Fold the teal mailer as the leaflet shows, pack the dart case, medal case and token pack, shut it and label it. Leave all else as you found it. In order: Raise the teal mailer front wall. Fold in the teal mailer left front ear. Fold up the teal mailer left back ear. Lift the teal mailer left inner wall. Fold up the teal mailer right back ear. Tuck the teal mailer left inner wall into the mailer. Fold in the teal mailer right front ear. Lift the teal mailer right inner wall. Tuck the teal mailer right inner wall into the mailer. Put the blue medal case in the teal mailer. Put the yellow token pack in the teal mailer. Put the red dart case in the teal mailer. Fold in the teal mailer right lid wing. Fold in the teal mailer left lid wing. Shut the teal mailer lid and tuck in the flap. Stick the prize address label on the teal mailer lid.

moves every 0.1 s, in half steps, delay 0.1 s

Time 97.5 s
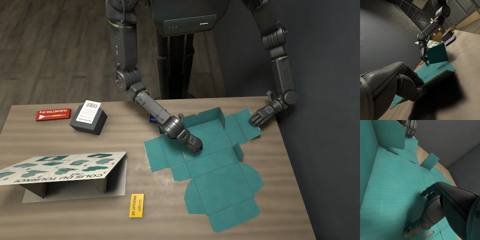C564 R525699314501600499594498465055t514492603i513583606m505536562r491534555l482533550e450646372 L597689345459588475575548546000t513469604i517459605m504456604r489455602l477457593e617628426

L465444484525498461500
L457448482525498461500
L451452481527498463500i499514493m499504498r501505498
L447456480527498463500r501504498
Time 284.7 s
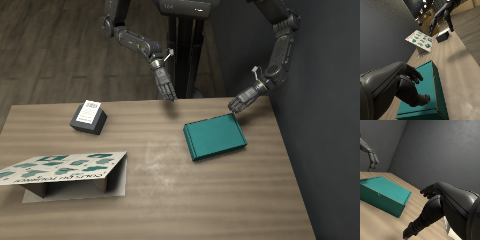C564 R499656362538585465517456412081t513489603i518589604m503590605r490590602l477585587e423643448 L568662352474596494579525557036t513485604i518437605m503436605r489436603l477435592e624620434

R455502508495502497500t500502501i500498501m500498500r500498500l500501500
R412506515489504495500t500504501m500499500r500494500l500499501
R378508521485506493500t500509502i499496501m500497500
R369508523485506493500t500504501i500496501m500495500r500497500l500497502
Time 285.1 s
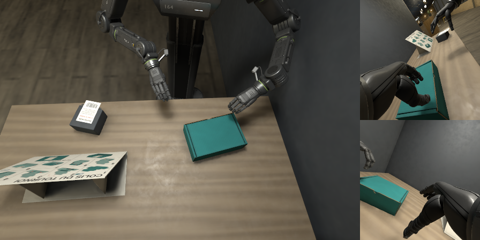C564 R487657363540583460514452414081t512493604i518586605m503588605r490585603l477584588e415637455 L568663351474596494579525557036t513485604i518437605m503437605r489436603l477435592e624620434

R370508522485506493500t500503500i500496500m500495500r500497500
R372510520483508492500t500501500i500499499m500495500r500496500l500496502
R372510520483508494500i500502499m500495500
R372512522483508494500t500504500i500500498m500495500r500496500
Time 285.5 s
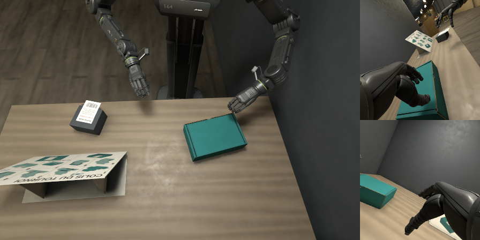C564 R465658366542576451508443418071t512496605i517579607m503582605r490581602l477581590e407625469 L568662351474596494579525557036t513485604i518437605m503436605r489436603l477435592e624620434

R372512522485508494500t500506499i500497498m500495500r500496500l500497501
R370512522485508493500t500503499i500499499m500495500r500496500l500496502
R368510521485508493500t500503500i500509499m500495500r500496500
R368510521483508492500t500505500m500495500r500496500l500495501
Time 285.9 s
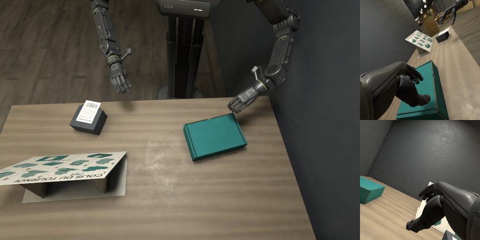C564 R440660370543569442502435424065t513502605i518584606m503575605r490576602l477576591e407619479 L568662352474596494579525557036t513485604i518437605m503436605r489436603l477435592e624620434

R370510520483508492500m500495500r500496500e514498522
R370512520483508492500t500504500m500495500r500496500l500495500
R370512520485508493500t500504500m500495500r499496500l500497500
R370512520485510493500t500504500m500495500r499495500l500495500
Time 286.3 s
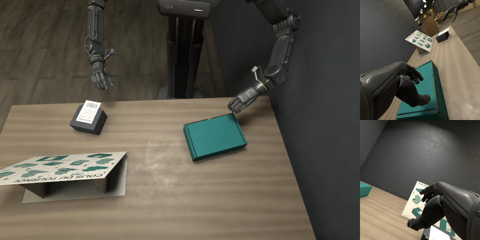C564 R421661372544562435497429430059t513507605i518587605m503570605r490572602l477571592e409618481 L568662352474596494579525557036t513485604i518437605m503436605r489436603l477435592e624621434

R370512520485510493500t500504500m500495500r500495500
R375514517483510492500t500504500m500495500r500495500l500496500
R393526508485508494500t500504500r500495500
R419542494489506495500t500504500
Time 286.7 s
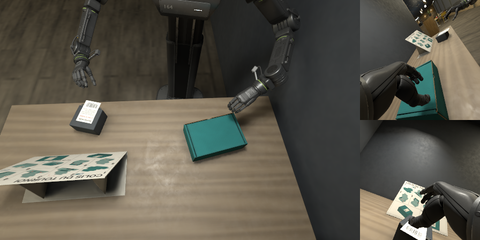C564 R398664375543553427490422438051t513512605i518587605m503563605r489565602l477566592e407621477 L568662352474596494579525557036t513485604i518437605m503437605r489436603l477435592e624621434

R463570475t500504500
R497586460t500501500i500499500r500505500l500506500
R512570466500502500500t500505499i500496501m500498500l500505500
Rt500501500i500496500m500500501r500499500l500498500
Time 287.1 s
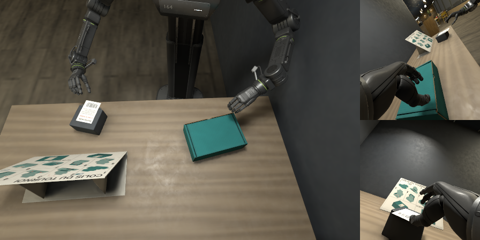C564 R396676369543551426489421440047t513515604i517585605m503563605r489568603l477570592e409629465 L568662351474596494579525557036t513485604i518437605m503437605r489436603l477435592e624621434

R503512495i500492500m500501500l500496500
Ri500489500m500501500l500496500
Ri500489500
Ri500489500
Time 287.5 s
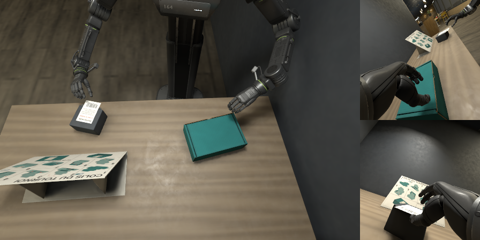C564 R396677369543551425489421439040t512515604i517573606m503563605r489564603l477566592e409630463 L568662352474596494579525557036t513485604i518437605m503436605r489436603l477435592e624621434

Ri500490500
Rt500505500i500501500m500499500
R502500498t500501500i500499500r500498500l500498500
R511508486i500498500
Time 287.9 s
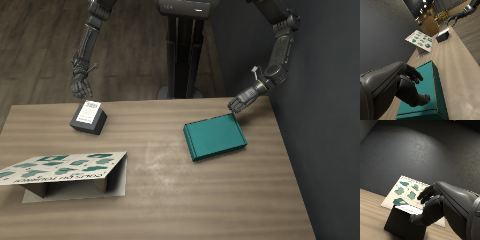C564 R396677369543551426489421439035t513518605i517568606m503563605r489563603l477565592e409630463 L568662351474596494579525557036t513485604i518437605m503436605r489436603l477435592e624621434

R519520470t500503499i500494499m500499499r500498500l500498500
R526528459t500501500i500498500m500498500
R527528455i500499500m500499500l500499500
R519520470t500505499i500497500m500499500
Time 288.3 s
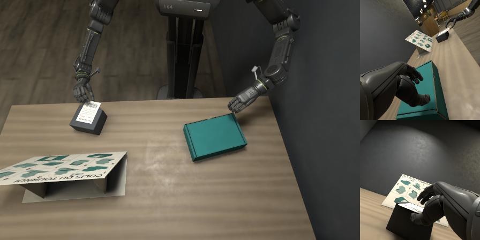C564 R400681362543551425488421439032t513518604i517564606m503561605r489562603l477563592e412634458 L568662351474596494579525557036t513485604i518437605m503436605r489436603l477435592e624621434

R510510484t500499500i500497500
Rt500503500m500499500
Rt500500501i500497500m500498501r500496500l500498500
Rt500503500i500495500m500496500r500494500l500495500
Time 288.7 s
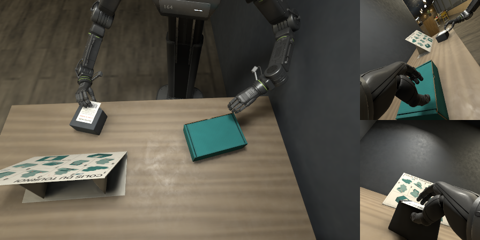C564 R401683360543551426489421439027t513520604i517561605m503560605r489561603l477563592e412635456 L568662351474596494579525557036t513485604i518437605m503436605r489436603l477435592e624621434

Rt500504500i500494500m500495500r500494500
Rt500505500i500494500m500494500r500494500l500495500
Ri500494500m500495500r500499499l500495500
Rt500504500i500494500m500495500l500495500
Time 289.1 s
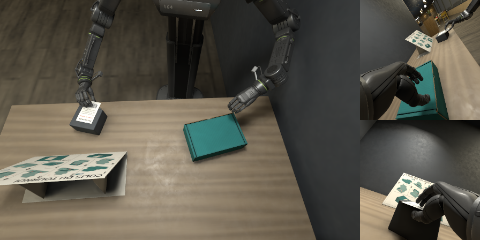C564 R401683360543551425489421439016t513525605i517554606m503554605r489557603l477556592e412635456 L568662351474596494579525557036t513485604i518437605m503436605r489436603l477435592e624621434

Rt500504500i500494500m500495500l500495500
R500500502t500504500i500494500m500499500l500495500
Rt500504500i500494500l500500499
Rt500505500i500494500m500500499l500501500
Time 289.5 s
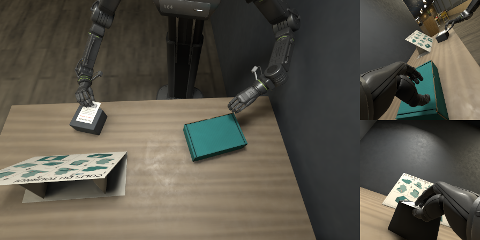C564 R401683360543551425489421440008t513529605i517547606m503553606r489556602l477553592e412635456 L568662352474596494579525557036t513485604i518437605m503437605r489436603l477435592e624621434

Rt500505500i500495499
Rt500501500i500497499m500498499r500501500
Rt500505498i500494498m500496499r501500500l500498500
Rt501511495i499491496m500495498r500499500
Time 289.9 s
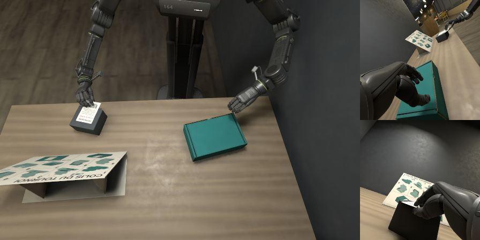C564 R401683360543551425489421440005t513532604i518545606m503553606r490557602l477554592e412635456 L568662352474596494579525557036t513485604i518437605m503436605r489436603l477435592e624621434

R500496502t501514494i499489496m500494498l500497499
R500478502r500499500
R499454504t501509496i499488495r500499500
R499424506t501508497
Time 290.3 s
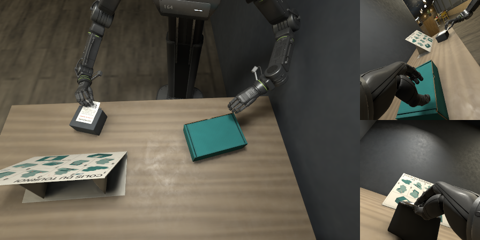C564 R401678360543551426488421439000t513536602i517543605m503549604r490555602l477551591e411634458 L568663351474596494579525557036t513485604i518437605m503436605r489436603l477435592e624621434

R495398511r500499500
R495380513r500499500
R495378511e473444555
R498410508t502508497i500491496r500499500e483460537
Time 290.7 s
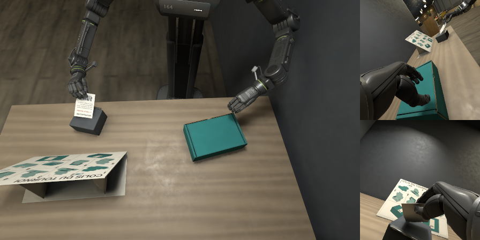C564 R400661362542552426489422439000t512536603i517543605m503549604r490554602l477551591e406624468 L568662352474596494579525557036t513485604i518437605m503436605r489436603l477435592e624620434

R501452504
hold
R500496500
hold
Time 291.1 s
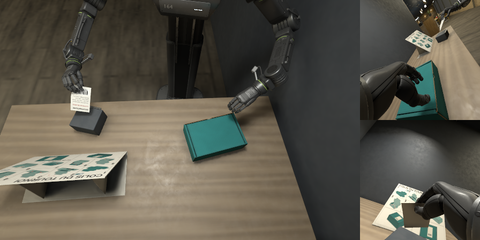C564 R400655362543551426489421439000t512536603i518543605m503549604r490554602l477551591e405622471 L568662351474596494579525557036t513485604i518437605m503436605r489436603l477435592e624620434

Rt502503499i499493497l500501500
hold
R524496495500500498500
R563490484501498496500
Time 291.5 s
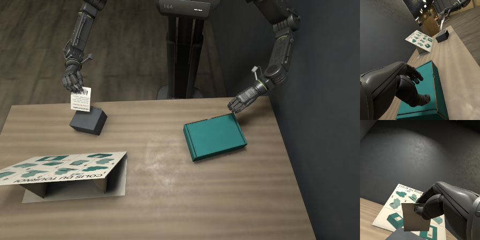C564 R401655362543551426488421439000t513535603i517543605m503548604r490554602l477552591e405622471 L568662352474596494579525557036t513485604i518437605m503437605r489436603l477435592e624620434

R600484474503494495500
R620480470504494493500
R626480467504492493500t502505499
R628480468504494493500t502507498i500492497m500498499r500499500
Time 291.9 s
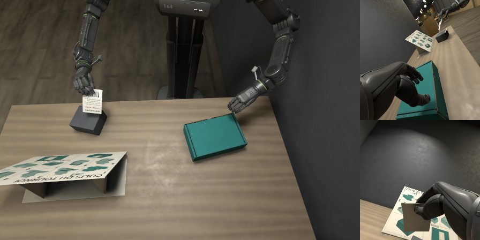C564 R419653357547551428487423437000t512535603i517543605m503548604r490554602l477552591e408625471 L568662352474596494579525557036t513485604i518437605m503436605r489436603l477435592e624620434

R628480468504492493500t502508497i500491496
R626482467504492493500
R626484467504492491500i499490496m500497498r500499500
R626486467504494491500
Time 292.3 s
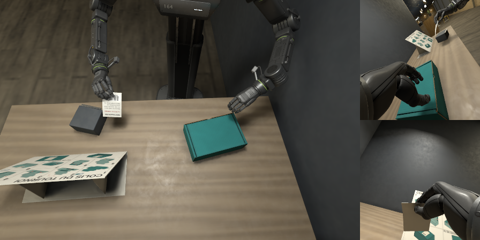C564 R444649350553550432486426435000t513536603i517543605m503548603r490553602l477552591e411630467 L568662351474596494579525557036t513485604i518437605m503437605r489436603l477435592e624620434

R626488467504494493500
R626492467504492493500
R626496467504492493500
R626498467504492493500
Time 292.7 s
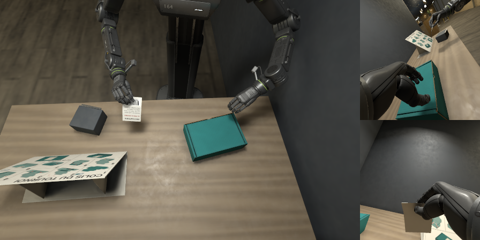C564 R464648345557550434485428433000t512536603i516543605m503548603r490552602l477552591e418638459 L568662351474596494579525557036t513485604i518437605m503436605r489436603l477435592e624620434

R627502465504494493500
R629504466504492493500
R628506468504492493500
R628508468506492493500
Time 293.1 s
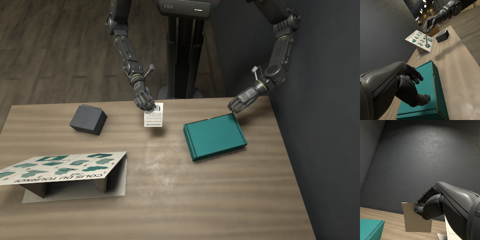C564 R489649338562548438485430430000t512536603i516543605m503548603r490552602l477552591e431646449 L568662351474596494579525557036t513485604i518437605m503437605r489436603l477435592e624620434

R626510467506494493500
R626508467504494493500
R626508467504492493500 L496500481501496494500t500498500i500501500m500501500r500502499l500502500
R626508467504492493500 L491502441505490487500t500493499i500504499m500502499
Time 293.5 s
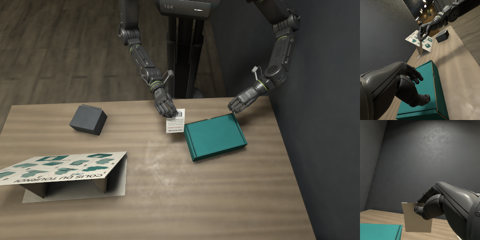C564 R508651333566547441484432428000t512536603i516543605m503548603r490552602l477552591e447651440 L568663351475597494579524557035t513485604i518437605m503437605r489436602l477435592e624620433

R627510465506492493500 L485502402507484477500t500499500i500501500m500501500r500503500l500503500
R627510465506494493500 L482502381508480473500t500496500i500503500m500502500
R605508473503494495500e580494457 L482500397506482475500t500501501i500500501
R563504486e540494468 L488498438t500497500i500502500m500501500
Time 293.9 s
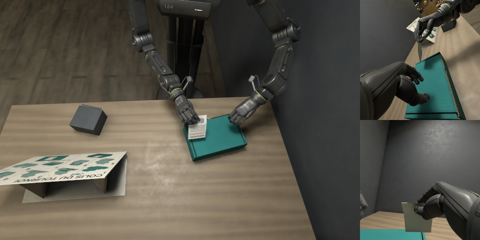C564 R530653327570546445484435426000t512536603i516543605m503548603r490552602l477552591e464651432 L566664333488599498575510565029t513481604i518440605m503439605r489439602l477438592e620624415

R525500498500498498500t502507498i500490496r500499500e501498478 Lt500501500i499500500m500501500
Rt502505499m500499500e482498481 Li500500499
Rt502503499i501492497l500501500e474498480
Re465496474 L500498502
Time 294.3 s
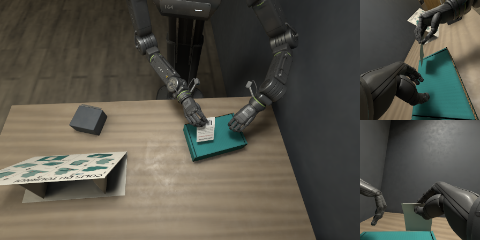C564 R533653327571545446485435425000t512535603i517542605m503548604r490551602l477553591e463650429 L566663330492600497574508567029t513481604i518440605m503440605r489439602l477438592e618625412

Rt502504499e453494463
Ri499494497e440490449 Li500500501
R498498502e427480434
Rt501506498i499493497e420470418
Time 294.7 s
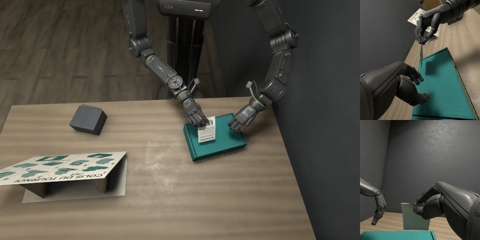C564 R533653326571546446485435425000t513535603i517542605m503548604r490551602l477553591e454649421 L566664330491600497574508567029t513481604i518440606m503440605r489439602l477438592e618625412

Rt501507498i500492497m501498499r500499500e422456408
R504500501t502509497i500491497e440450404 L497498495500498498500t500499500i500502500m500502500r500502500l500501500
R539504490503498497500i499491496e496460419 L493500459504492491500t500496500i500503500m500501500
R572506480503496495500t501509497m500497498r500499500e551476440 L488502427506486483500t500499500i500501500m500501500l500501500
